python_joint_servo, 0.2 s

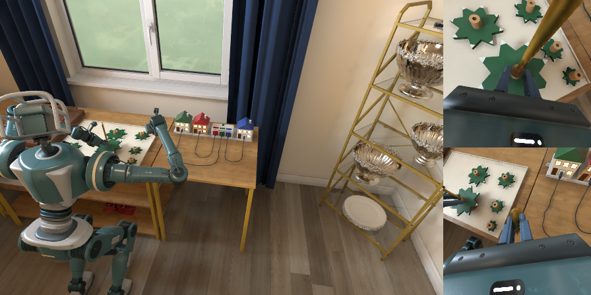R joints 48 77 -22 121 -90 76 -173, 456 -302 229, 57 35 -75, 53 -85 1, 12. L joints 104 34 -117 121 45 -49 78, 476 34 79, 57 -37 -73, -54 -84 0, 27. Torso joints 251. Base. Camera -747 -815 1147, 77 8 -63, 14 -99 4
right.servo_j([0.829, 1.338, -0.387, 2.106, -1.575, 1.321, -3.014])
right.gripper.move(0.012)
left.servo_j([1.820, 0.585, -2.036, 2.120, 0.785, -0.852, 1.354])
left.gripper.move(0.027)
torso.move(0.251)
base.move(0.000, 0.000, 0.000)

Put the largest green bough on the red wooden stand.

right.gripper.move(0.000)
left.servo_j([1.803, 0.578, -2.045, 2.114, 0.757, -0.849, 1.370])
left.gripper.move(0.041)
